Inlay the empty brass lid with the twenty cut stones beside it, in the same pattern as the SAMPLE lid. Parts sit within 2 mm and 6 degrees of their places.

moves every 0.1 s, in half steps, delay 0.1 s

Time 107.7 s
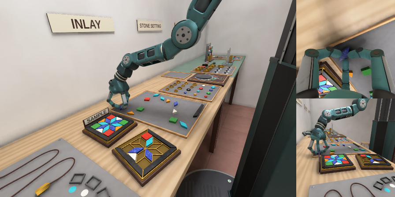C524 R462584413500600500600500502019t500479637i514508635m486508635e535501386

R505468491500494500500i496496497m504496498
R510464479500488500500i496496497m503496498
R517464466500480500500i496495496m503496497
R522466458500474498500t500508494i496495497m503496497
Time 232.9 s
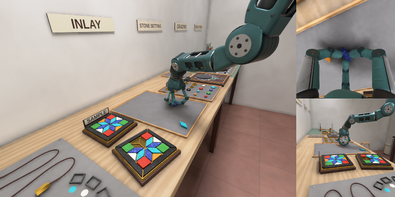C524 R532585417500600500509500400021t500482636i517510636m485509636e565508344

R500492500
R500488498
R495484492500498500500
R488482479500496500500
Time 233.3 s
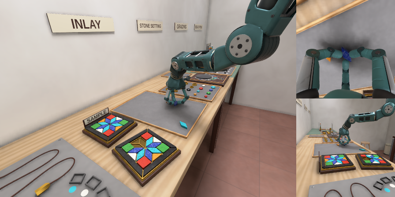C524 R532584417500600500509500400021t500482636i517510636m485509636e565508344

R474480456502490500500
R464482433502484500500
R454484414502480500500
R447486405502476500500t500504497i492496495m506497496
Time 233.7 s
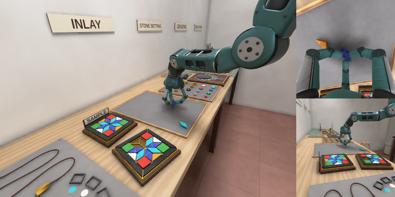C524 R528580409500600501515501401021t500482636i517510636m485509636e567510337

R445490401502474500500t500505497i491495495m507497496
R445494401502472502500i491495494m508496495
R445496401502470502500m508496495
R445496403502470500500m507496495
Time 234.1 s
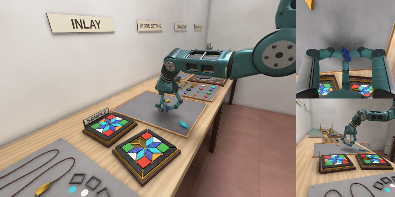C524 R516578389500600503533503406020t500483636i517510637m485509636e572511327

R445496403502470500500
R445498401502468500500
R445500401502466500500
R445502401502468500500
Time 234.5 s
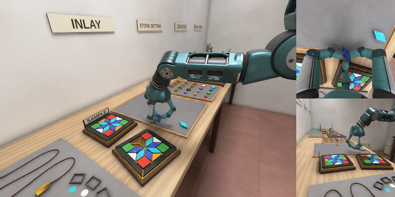C524 R505577368499600506553505415020t500483636i517510637m485509636e575512324

R447504407502470500500i490494493m507497496
R450504412502472500500
R462504433500478500500
R476504456500486500500m507498496
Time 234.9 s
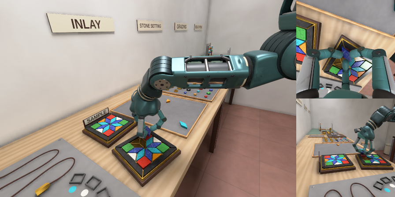C524 R494577349499600509570507429020t500483636i517510637m485509636e573512323

R486502477500492500500m507498496
R495502492t500502499i492496495m505499498
R500502500498500500500m505499498
Ri491495494m505499498
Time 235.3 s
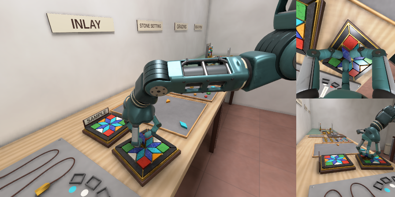C524 R491578343498600509575507434020t500483636i517510637m485509636e570511323

Rm505500498
Rm505500498
Rm505500498
Rm505500497
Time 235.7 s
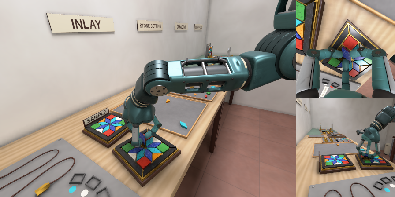C524 R491578343498600508575507434020t500483636i517510637m485509637e570511323

Rm505500497
Rm505500497
Rm505500498
R500506498502496500500t500502499m505500498
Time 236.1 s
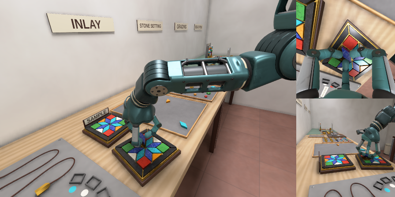C524 R491578343498600508575507434020t500483636i517510637m485509637e570511323

R500512498502494498500i491495493m505500497
R500514498m505500497
R498508500m505500497
R500504498i491495494m505500498
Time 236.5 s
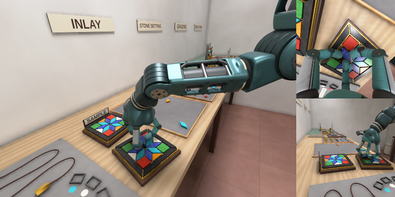C524 R491580342499600509577506436020t500483636i517510637m485509637e570511323

R502502496498500500500m505500498
R502502496494500499500m505500498
R500502500490500497500m505500498
R498502502488500497500m505500498
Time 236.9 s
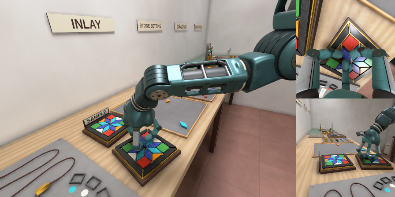C524 R491581342499600507577505436020t500483636i517510636m485509637e570511323

R498500502490500497500m505500498
Rm505500498
R500500500m505500498
Rm505500497
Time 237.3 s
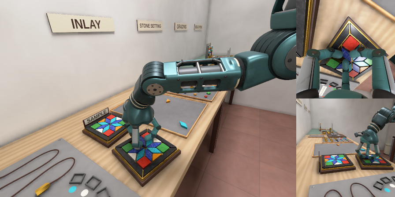C524 R491581342501600501577499436020t500483636i517510636m485509637e568511324

Rm505500497
Rm505500497
Rm505500498
Rt500501499i493496495m504500498
Ri498499499m501500500
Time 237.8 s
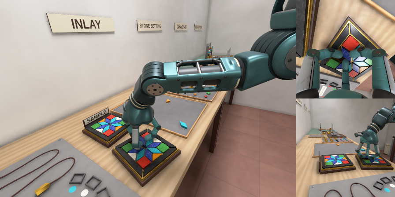C524 R491581342501600501577499436020t500483636i517510636m485509637e568511324

Rt500499500i501500500m499500500
Rt500498500i501501500m499501500
Rt500497500i502501500m498501500
Rt500494500i505503500m494504500
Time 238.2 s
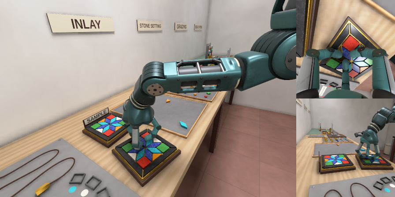C524 R491581342501600501577499436022t500481636i518510636m484509637e568511324

Rt500493500i506503500m492504500
Ri504502500
Rt500497500
hold
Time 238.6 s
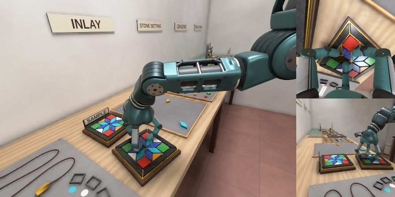C524 R491581342501600501577499436036t500474636i523513637m477513637e568511324

hold
R500496500m499500500
R500490500
R502482502500504500500
R506478503500508500500
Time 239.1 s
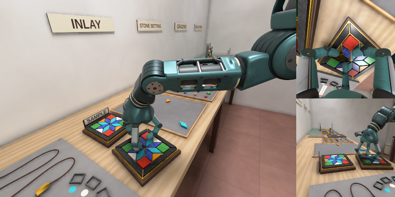C524 R491580342501600501577499436037t500474636i523513637m477514637e569511324

R517478510500522500500
R528482519500536500500
R541490528500554500500
R551496533500568500500
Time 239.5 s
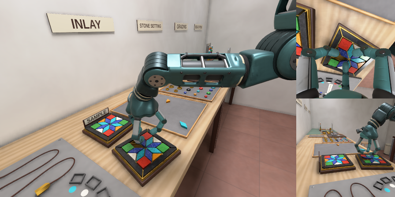C524 R495576345501600500563500422037t500474636i523513637m476514637e571511324

R558500537502580500500
R562500540502586500500
R562500540502588500500
R562500540500590500500
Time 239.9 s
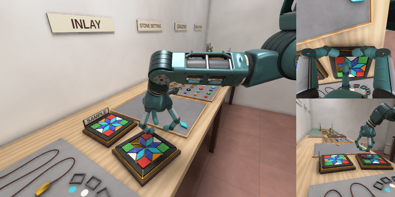C524 R507576353500600500511500401037t500474636i523513637m476514637e573512323

R562500540500592500500
R562500540500592500500
R560500541500592498500
R558502539500590498500
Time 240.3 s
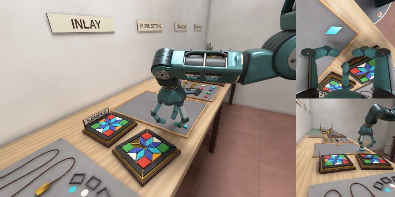C524 R520575361499600500448500415037t500474636i523513637m476514637e573512324

R551508533500580498500
R543514528500566500500
R528520519500546500500
R517524512500528498500
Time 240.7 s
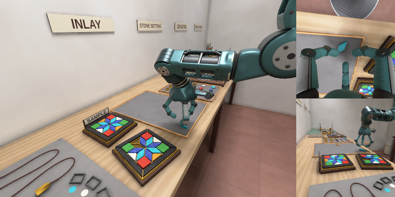C524 R530577368499600500411499454037t500474636i523513637m476514637e571511326

R509520505500512498500
R502514502
hold
hold
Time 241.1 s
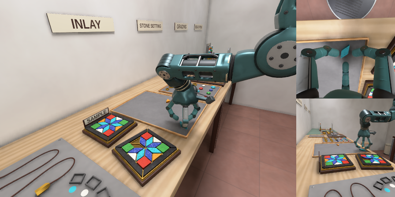C524 R532581369500600500408500461037t500474636i523513637m476514637e570511327

R500500500
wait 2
R500512500t500505501i496497500m505497500
R500522498
R500522498t500504500i496497500
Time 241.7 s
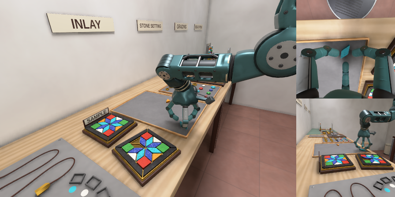C524 R532582369500600500408500461036t500474636i523513637m477513637e570511327

R500512500t500503500i495497500m505497500
Rt500503500m505497500
R500500500502502500500t500503500i495497500m505497500
R500500500t500504500i495497500m505497500
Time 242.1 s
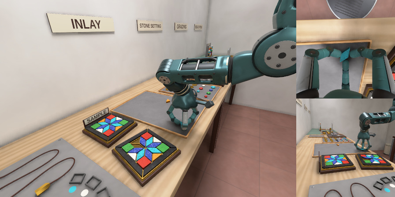C524 R532585369500600500408500461023t500480637i517510637m483510637e569511328

Rt500500499i499500499m501499499
Rt500502498i497498497m504498497
Rt500505496i494496494m507496494
Rt500506496i492495494m508495494
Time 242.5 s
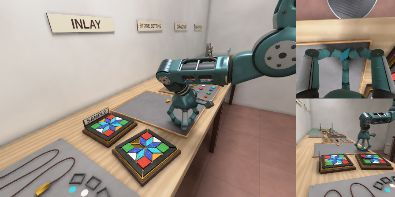C524 R532585369500600500408501462020t500480637i515509636m485508637e569511328

hold
Rt500507496
Rt500507496i494496496
Rm506496495
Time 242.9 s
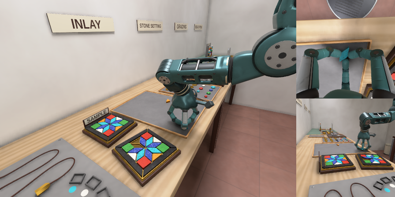C524 R532585369500600500408501462019t500479637i514508636m487508636e569511328

R500500500
R500498500
R500494500
R500488500t500508495i495496496m506495495
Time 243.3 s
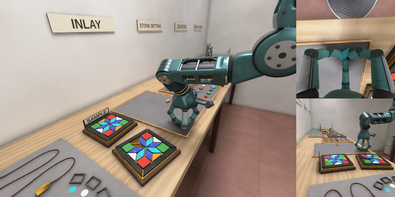C524 R532585369500600500408500462019t500479637i514508636m487508636e569511328

R496484496500496502500i495496497m506495496
R487482491500492502500i495496497m505495496
R474482480500484500500i495495497m505495496
R457482472502476502500i495495496m505495496
